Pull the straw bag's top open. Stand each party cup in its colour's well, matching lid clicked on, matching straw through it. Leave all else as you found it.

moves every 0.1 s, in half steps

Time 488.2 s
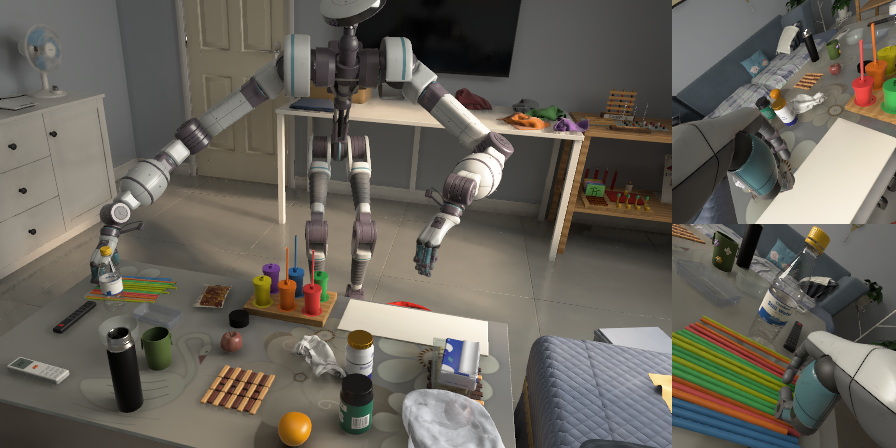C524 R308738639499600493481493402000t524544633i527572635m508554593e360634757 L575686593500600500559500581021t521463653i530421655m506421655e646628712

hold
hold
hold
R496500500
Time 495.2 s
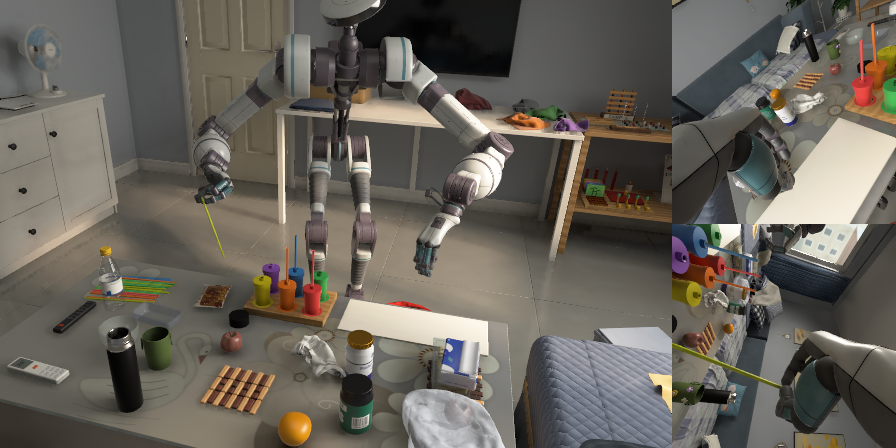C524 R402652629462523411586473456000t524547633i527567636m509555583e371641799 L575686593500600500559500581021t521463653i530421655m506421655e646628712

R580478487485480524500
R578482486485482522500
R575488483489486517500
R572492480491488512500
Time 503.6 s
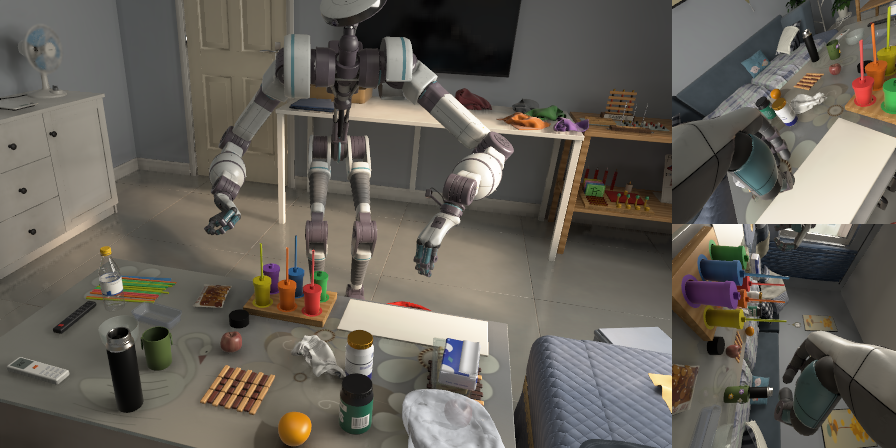C524 R399686640457542421573465441001t524543633i527574635m509554592e391654809 L575686593500600500559500581021t521463653i530421655m506421655e646628712

R394530503519522473500t500499500i500499500m500500501
R395532501519522473500t500501500i500497500m500500499
R393532501518522475500t500501500i500499500m500501500
R393532501518522475500i500499500m500501500
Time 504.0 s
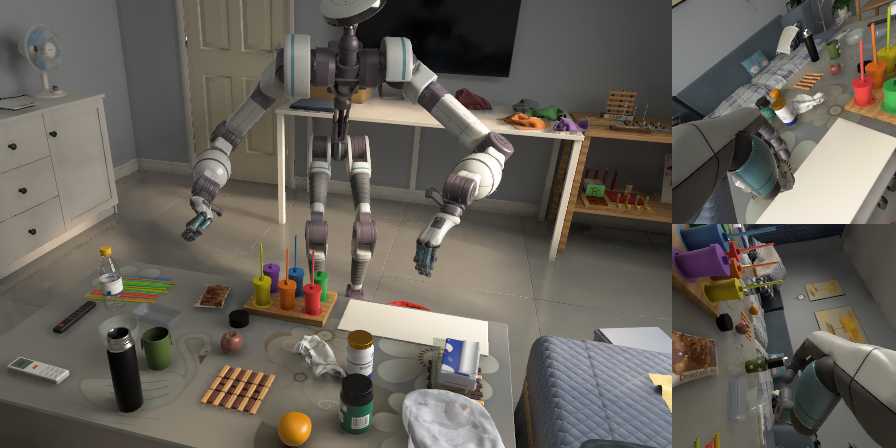C524 R377694641456561434555461426000t524543633i527572635m509555592e382648807 L575686593500600500559500581021t521463653i530421655m506421655e646628712

R391530500517522472500t500503499i500498499m500500498
R391532500519522473500t501500500i500499500m500499500
R391532500519522473500t500502499i500498499m500499499e444456466
R391532500519522473500t500500501i500501501m500500501e442450461
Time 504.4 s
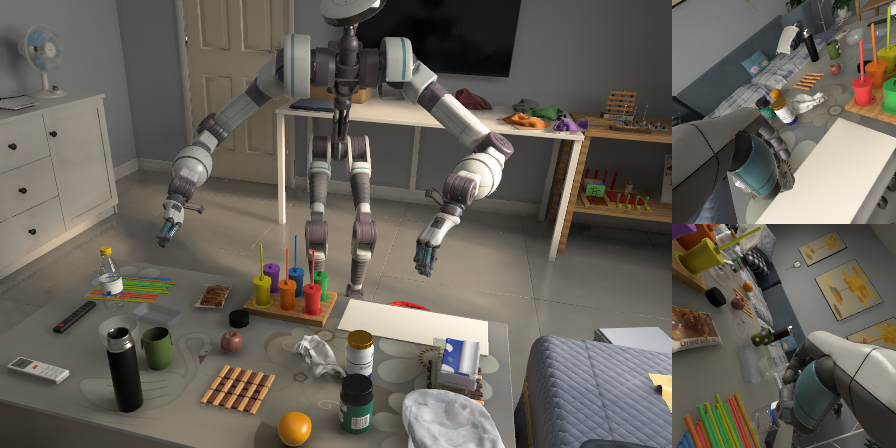C524 R353702642461578450534462414000t524545633i527571635m509554592e370639801 L575686593500600500559500581021t521463653i530421655m506421655e646628712

R391532500519520473500e436438455
R391532500518520475500e430426446
R393534501518520475500m500500501e430416435
R397532500518520475500e433410428
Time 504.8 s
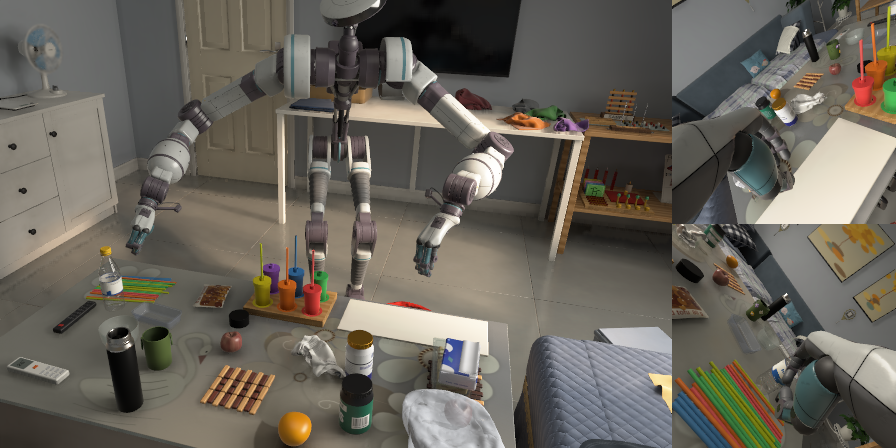C524 R331709643472590466514469406000t524544634i527572636m509554593e355623789 L575685593500600500559500581021t521463653i530421655m506421655e646628712

R404528498517518477500e439408417
R427522501513514483500e454422427
R455510500508510490500e472446449
R476508502507506494500e485468467
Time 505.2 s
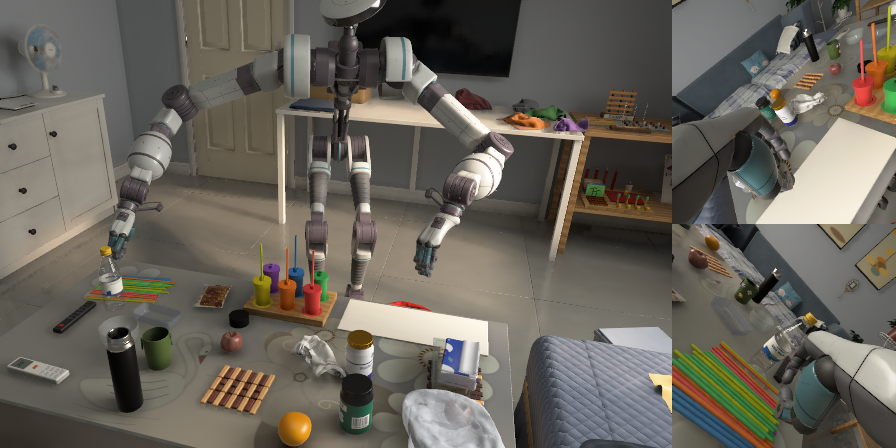C524 R317714643480595476501476403000t524544634i527572636m509554593e345606775 L575686593500600500559500581021t521463653i530421655m506421655e646628712

R481506499504504495500e488472470
R479506499504504495500e488470468
R479508499504504495500
R482508497504504495500
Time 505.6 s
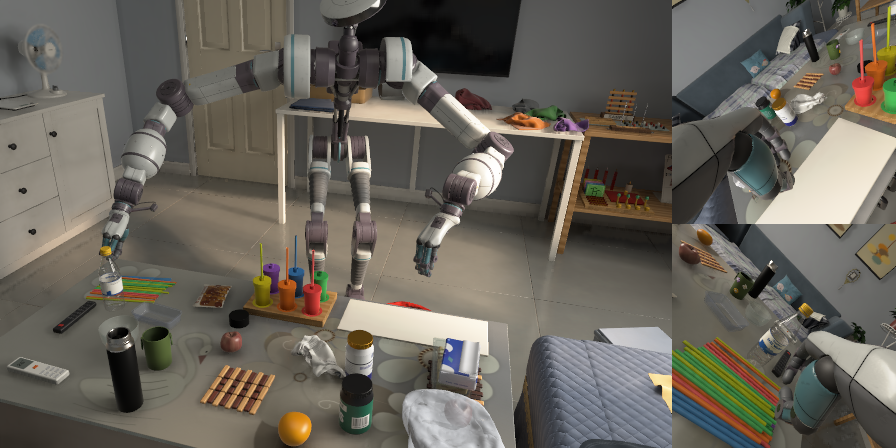C524 R313715643483596479498479402000t524544634i527572636m509554593e343599767 L575686593500600500559500581021t521463653i530421655m506421655e646628712

R480506501504504495500
R481506499504504495500
R482508497504502495500
R477506500504504495500
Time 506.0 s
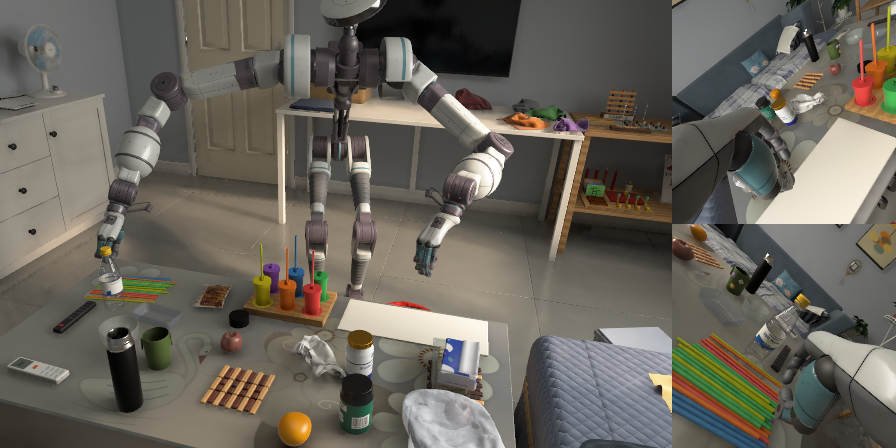C524 R310717643486597482495481402000t524544634i527572636m509554593e341591757 L575686593500600500559500581021t521463653i530421655m506421655e646628712

R473504503504504495500
R479506505504504495500
R484508503
R483510504503502497500
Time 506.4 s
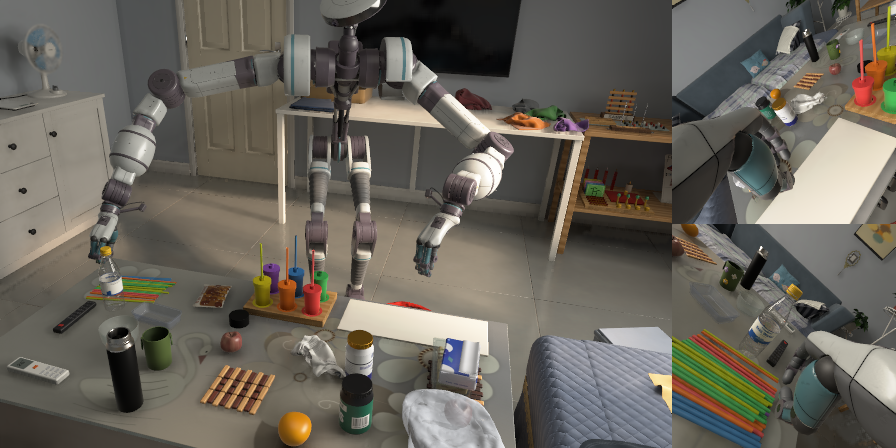C524 R305718643488598484492483402000t524544634i527572636m509554593e340588751 L575686593500600500559500581021t521463653i530421655m506421655e646628712

R484510503504504495500
R481508499504504495500
R485508501503504497500
R485508501503502497500
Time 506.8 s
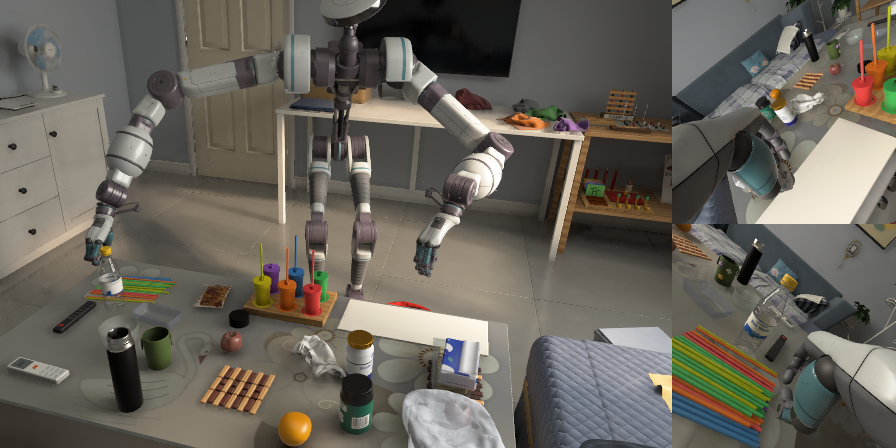C524 R302720644491599487488486402000t524544634i527572636m509554593e341588747 L575686593500600500559500581021t521463653i530421655m506421655e646628712

R482508502504502495500
R481506499504504495500
R478512500504504495500
R468530501505506491500e514536473
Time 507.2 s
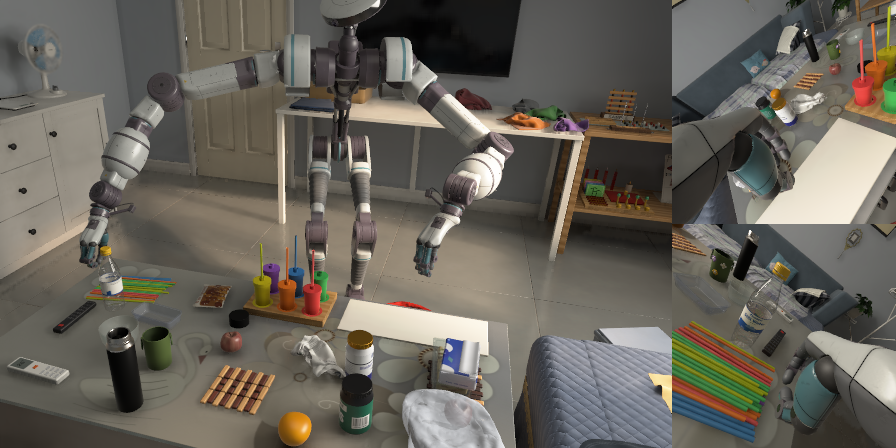C524 R297722644495599489486489402000t524544634i527572636m509554593e342590743 L575686593500600500559500581021t521463653i530421655m506421655e646628712

R459542502506508489500
R467546503507506494500
R482536497503504497500
R494526500
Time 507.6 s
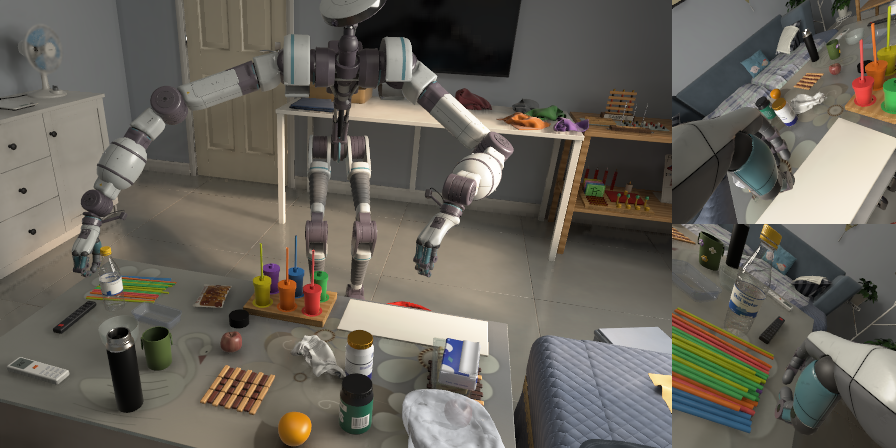C524 R292731644500600493481493402000t524544634i527572636m509554593e346600736 L575686593500600500559500581021t521463653i530421655m506421655e646628712

R497516501
hold
hold
hold
hold
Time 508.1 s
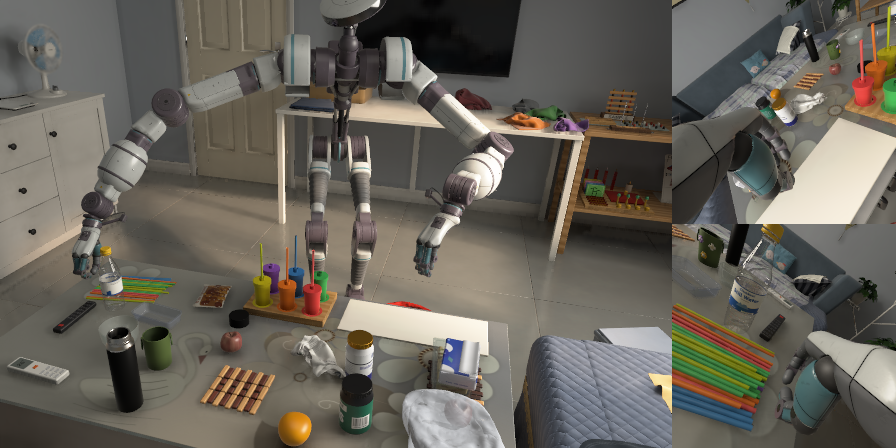C524 R291732644499600493481493402000t524544634i527572636m509554593e347602735 L575686593500600500559500581021t521463653i530421655m506421655e646628712

hold
R501500496
R504500489497502501500
R506498479495502502500
R507498469494502504500
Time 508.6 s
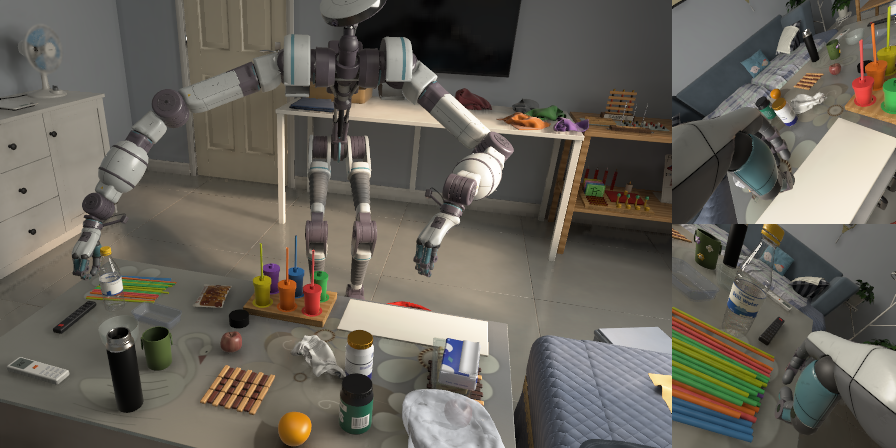C524 R292732641498600491480490402000t524544634i527572636m509554593e347603735 L575686593500600500559500581021t521463653i530421655m506421655e646628712

R508496460492502505500
R511496453490504505500
R513494447489506507500
R515492442489506507500
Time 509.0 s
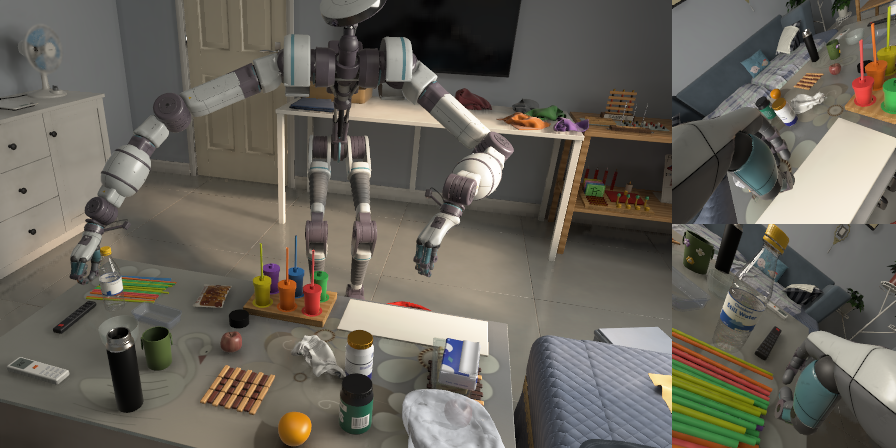C524 R295731630494598484478483404000t524544634i527572636m509554593e349606733 L575686593500600500559500581021t521463653i530421655m506421655e646628712

R514492439489508507500
R516494440491510507500e513524488
R518494441491512507500e513524488
R518492441492512505500e516528491
